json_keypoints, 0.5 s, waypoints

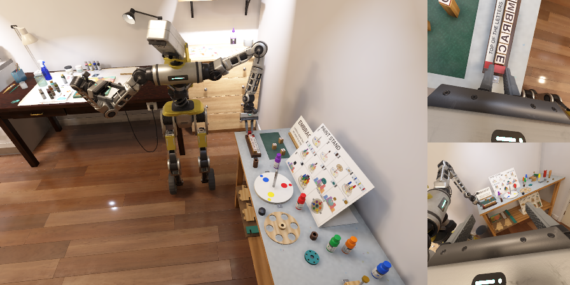R 317 -305 414, 31 93 -19, 95 -32 -3, 110. L 265 420 59, 46 -1 -89, -2 -100 0, 21. Base. Camera 1423 77 983, -76 7 -65, 11 99 -2
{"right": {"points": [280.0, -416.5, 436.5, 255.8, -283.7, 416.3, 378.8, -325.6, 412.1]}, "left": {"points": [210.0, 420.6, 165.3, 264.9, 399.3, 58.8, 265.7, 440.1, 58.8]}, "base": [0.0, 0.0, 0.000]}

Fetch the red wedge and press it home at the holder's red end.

{"left": {"points": [212.5, 420.5, 154.7, 267.6, 409.4, 48.2, 268.0, 429.9, 48.2]}, "base": [0.1, 0.0, 0.000]}
